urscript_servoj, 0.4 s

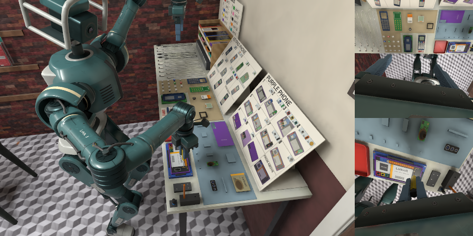R joints 95 46 -97 108 -88 85 -159, 439 -184 97, 0 0 -100, 65 -76 0, 13. L joints 155 46 -123 93 -47 106 -139, 381 263 400, 0 0 -100, 0 -100 0, 110. Torso joints 388. Base. Camera 488 -760 776, -9 75 -65, 99 11 -2
servoj([1.6610, 0.8013, -1.7003, 1.8819, -1.5273, 1.4888, -2.7810]) # right
rq_move(225) # right
servoj([2.7053, 0.7955, -2.1458, 1.6318, -0.8248, 1.8484, -2.4270]) # left
rq_move(0) # left
set_torso([0.388])
set_base([0.000, 0.000, 0.0000])

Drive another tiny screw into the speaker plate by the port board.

servoj([1.6530, 0.8005, -1.7042, 1.8793, -1.5342, 1.4810, -2.7829]) # right
rq_move(255) # right
servoj([2.7036, 0.7936, -2.1460, 1.6293, -0.8249, 1.8481, -2.4282]) # left
set_base([0.000, 0.000, 0.0001])
